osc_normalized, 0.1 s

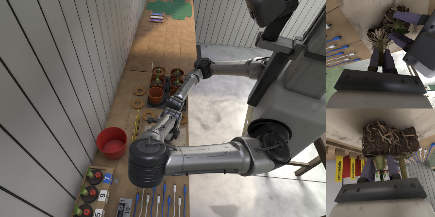R 434 117 95, 9 59 -80, -99 15 0, 32. L 383 160 145, 0 0 -100, -17 -99 0, 13. Base. Camera 243 640 956, 23 -61 -76, -91 -41 6

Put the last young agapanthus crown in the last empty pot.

[-0.005, 0.001, 0.000, 0.000, 0.000, 0.000, 0.38, 0.000, 0.000, 0.000, 0.000, 0.000, 0.000, 1.00, 0.000, 0.000, 0.000]
